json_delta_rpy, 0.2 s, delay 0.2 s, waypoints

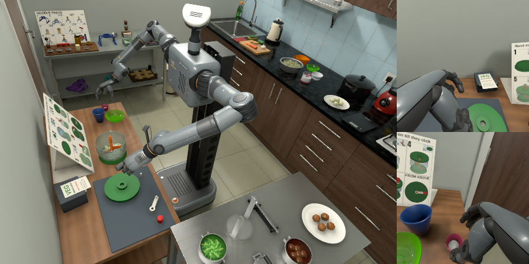R 431 -437 885, 22 36 -91, 89 -46 3, 61, tips 17 8 123, 27 85 125, 6 86 124, -13 41 66. L 516 302 1026, 18 -45 -88, -93 -36 0, 21, tips 17 -20 107, 26 -72 109, 6 -44 75, -13 -40 66. Base. Camera 697 1022 1892, -45 -60 -66, -86 50 12

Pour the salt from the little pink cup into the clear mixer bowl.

{"right": {"position": {"x": 2.7, "y": -4.1, "z": -0.3}, "rotation": {"roll": 0.0, "pitch": 0.8, "yaw": -0.9}, "thumb": {"thumb_x": 0.1, "thumb_y": 0.8, "thumb_z": 0.0}, "index": {"index_x": -0.4, "index_y": -0.5, "index_z": 0.0}, "middle": {"middle_x": 0.0, "middle_y": -0.5, "middle_z": 0.0}, "ring": {"ring_x": -0.3, "ring_y": -0.2, "ring_z": -0.3}}, "left": {"position": {"x": 0.1, "y": -0.5, "z": 0.0}, "thumb": {"thumb_x": -0.1, "thumb_y": -0.6, "thumb_z": 0.5}, "index": {"index_x": -0.4, "index_y": -0.1, "index_z": -0.1}, "middle": {"middle_x": 0.0, "middle_y": 0.0, "middle_z": 0.1}, "ring": {"ring_x": -0.2, "ring_y": -0.4, "ring_z": -0.2}}, "base": {"forward": -0.1, "left": 0.0, "turn_left": 0.0}}
